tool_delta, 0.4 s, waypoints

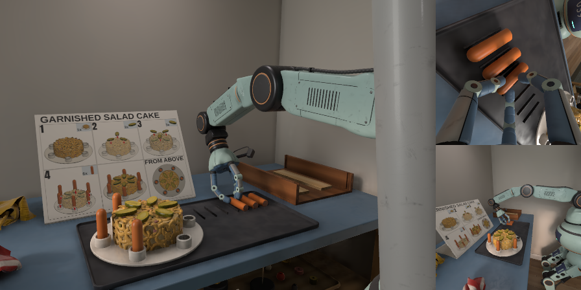R 50 324 890, 28 82 -50, -54 -30 -79, 24, tips 0 -14 147, 24 14 147, -14 11 146. Base. Camera 352, 0 19 98, 100 -1 0

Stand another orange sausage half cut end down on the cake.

R505507492500500501485t500504499i500500501m503493497 B500500500
